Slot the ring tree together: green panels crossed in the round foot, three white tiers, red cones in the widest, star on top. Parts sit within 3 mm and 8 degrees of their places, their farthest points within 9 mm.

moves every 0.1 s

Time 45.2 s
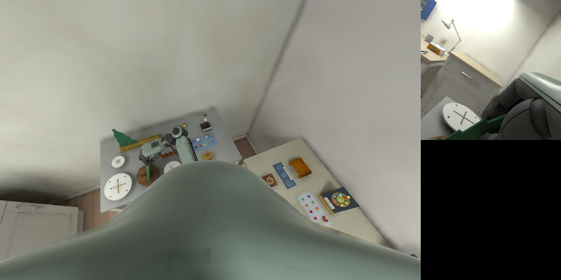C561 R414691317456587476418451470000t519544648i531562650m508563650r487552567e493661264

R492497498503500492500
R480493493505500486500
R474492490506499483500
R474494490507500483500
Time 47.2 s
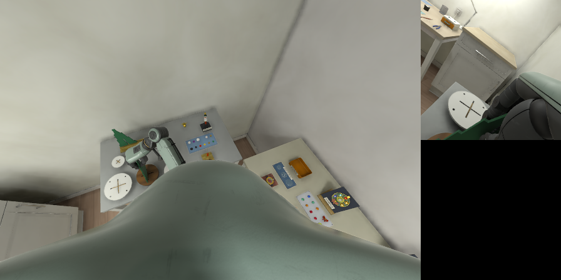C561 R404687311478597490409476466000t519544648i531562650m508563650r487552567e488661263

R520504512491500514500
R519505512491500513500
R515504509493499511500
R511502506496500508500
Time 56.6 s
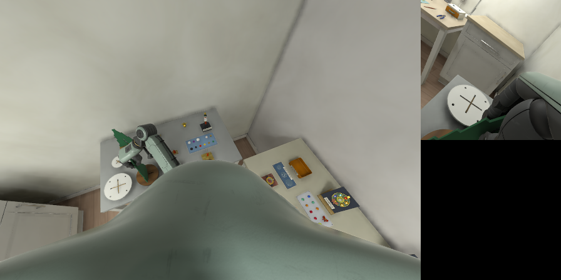C561 R397688312490599493407488465000t520544648i531562650m511562650r487552567e481658267

hold
R500498502500501500500
R500497503500501501500
R500496501
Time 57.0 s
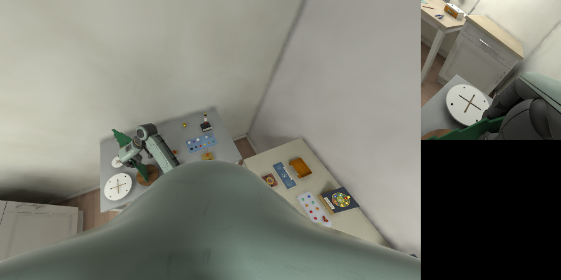C561 R398688313489599493407487466000t520544648i531562650m511562650r487552567e482658267

R501496498502500501500
R501496497
R501496496502500501500
hold
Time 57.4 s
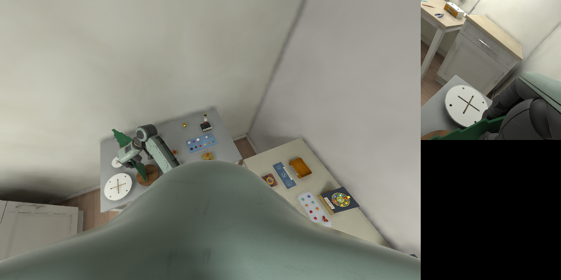C561 R398686312488599495407487465000t520544648i531562650m511562649r487552567e482659266

hold
R501501500t503525490i497487495m496485491
hold
Rm499487492
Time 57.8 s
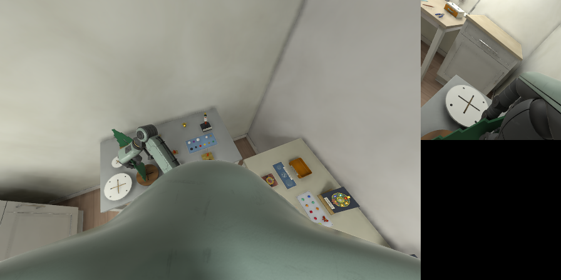C561 R398686312488599495407487465000t520544648i532562650m503561649r487552567e483659266

Ri496488494m504492496
hold
Rm498487493
hold
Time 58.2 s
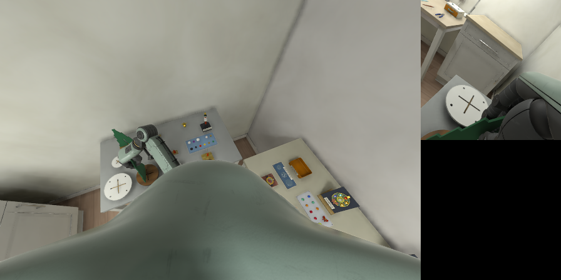C561 R398686312488599495407487465000t521544648i532563650m506562649r487552567e483659266

Rt502525490m500488493
Ri496487494m502490494
hold
R504500501499500502500t501525490m499487493
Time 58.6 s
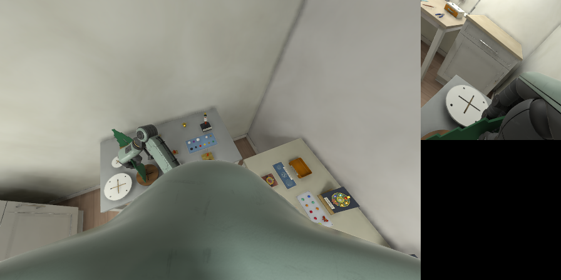C561 R398686312488599495407487465000t521545648i532563650m508562649r487552567e483659266

R509501503498499505500
R515503505496498509500
R520503507495497512500
R523504509494497514500
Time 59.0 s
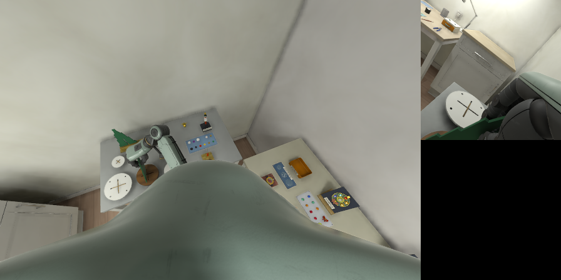C561 R405687314473596488412471463000t521544648i532562650m508562649r487552567e487660265

R523505509493497514500
R520504508494497512500
R515503506496498509500
R509502503497499505500
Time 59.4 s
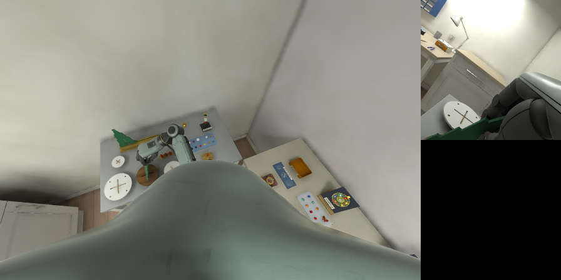C561 R412689317458588480419453464000t521544648i532562650m508562649r487552567e492661265

hold
R500499500500500500500
R500499500
hold
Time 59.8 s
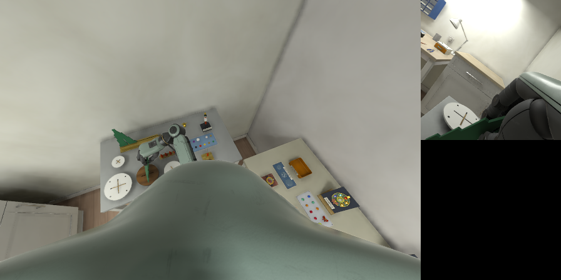C561 R412689317457588479420452464000t521544648i532562650m508562649r487552567e492661265

R500501500500501500500
R499501500500502500500
R499502500500502500500
R500502500
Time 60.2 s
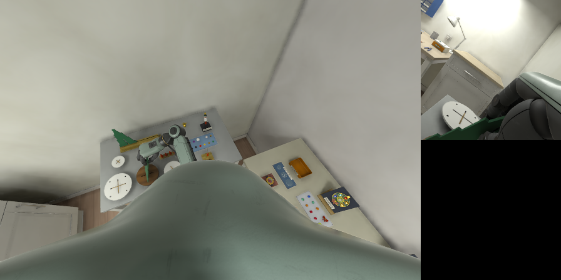C561 R412689317457588480419452466000t521544648i532562650m508562649r487552567e493661265

R501503500500501500500
R502502501
R502501502
R500500502501500499500
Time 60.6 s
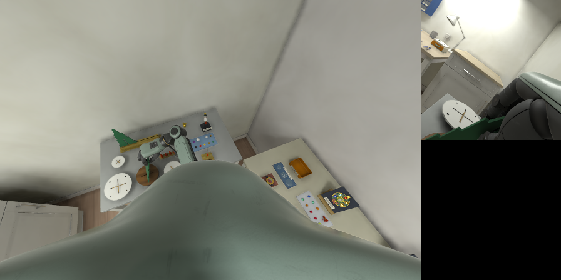C561 R412690317457588481419453466000t521544648i532562650m508562649r487552567e493661264

R498499501501500498500
R498499500501500498500
R499499500
hold
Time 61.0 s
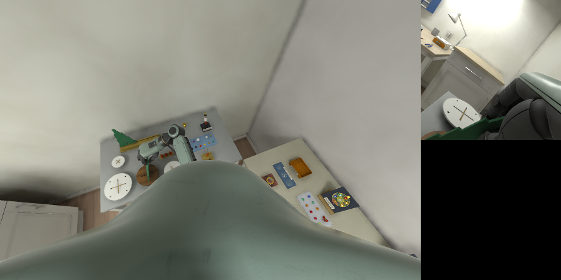C561 R412690318459589482418455466000t521544648i532562650m508562649r487552567e493661265

hold
R499500499501500498500
R496499497501500497500
R491498495502500494500
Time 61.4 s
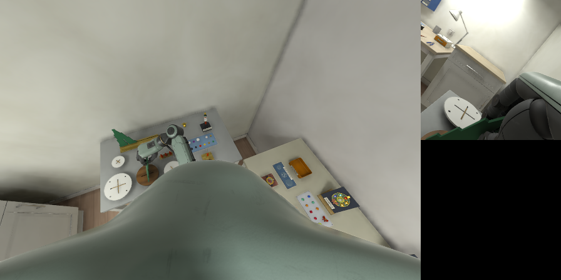C561 R411690317461590483417457465000t521544648i532562650m508562649r487552567e492661264

R487496494504500491500
R484495494505500489500
R482496493505500488500t500525490i496487495m498488493
R482498493504500488500
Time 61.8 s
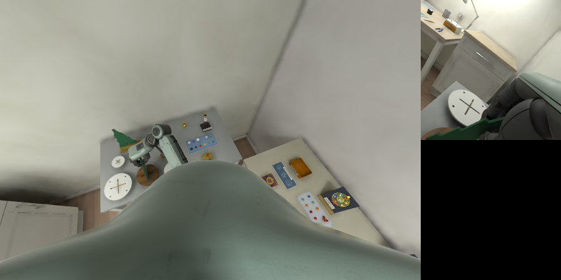C561 R404688314478597490410476462000t520545648i532562650m507562649r487552567e488660265

R483499493504500489500
R484501494504500491500m500489494
R486502495503500492500
R491503497502500494500
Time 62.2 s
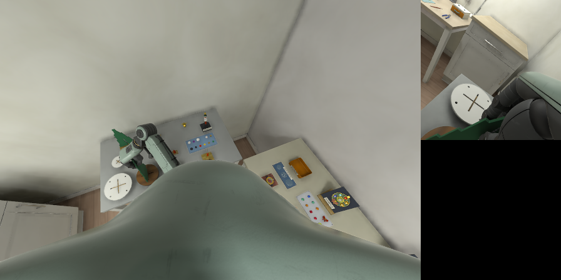C561 R398688312492600495408491462000t520544648i532562650m507562649r487552567e481658268

R495504498
R499505499
R501506500500500500500
R501506500
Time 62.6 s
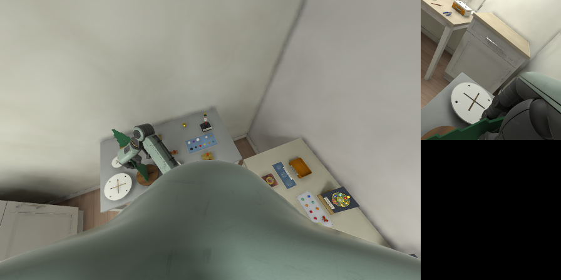C561 R397688312493600496408492462000t520545648i532562650m507562649r487552567e480658268

hold
hold
R501506498501501501500
R503507496502502502500
R504507495503501502500
